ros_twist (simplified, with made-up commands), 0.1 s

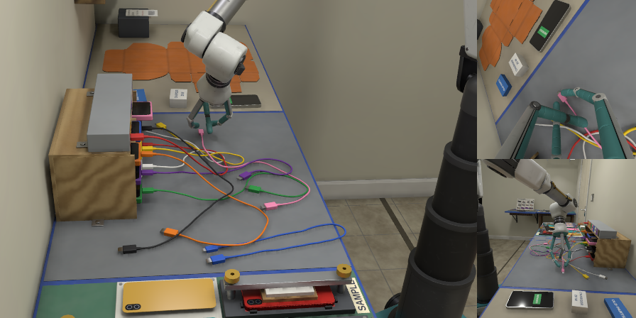R 437 -496 889, -10 -56 -82, 14 81 -57, 46, tips 0 53 154, 15 9 200, -15 9 199. Base. Camera 1068 762 1596, -44 -74 -50, -87 48 5

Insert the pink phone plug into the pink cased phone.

twist: {linear: {x: 0.014, y: -0.003, z: -0.017}, angular: {x: -0.04, y: -0.06, z: -0.35}}
gripper: {position: 0.046}
thumb: {thumb_x: 0.000, thumb_y: 0.000, thumb_z: 0.000}
index: {index_x: 0.000, index_y: 0.000, index_z: 0.000}
middle: {middle_x: 0.000, middle_y: 0.000, middle_z: 0.000}
cmd_vel: {linear: {x: 0.000, y: 0.000}, angular: {z: 0.00}}
